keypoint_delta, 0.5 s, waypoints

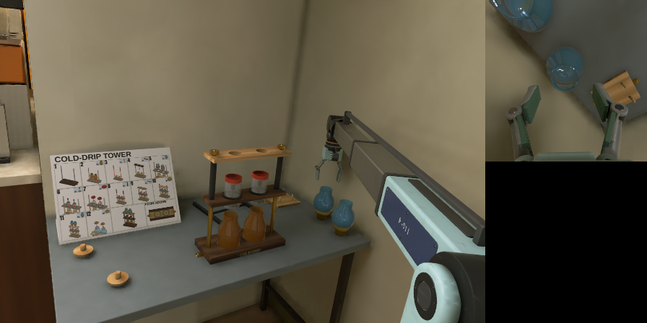R 396 487 1339, 0 100 0, -100 0 10, 74. Camera 1433, 3 32 95, 100 -9 0

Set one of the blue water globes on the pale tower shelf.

R504556501499500504498499497
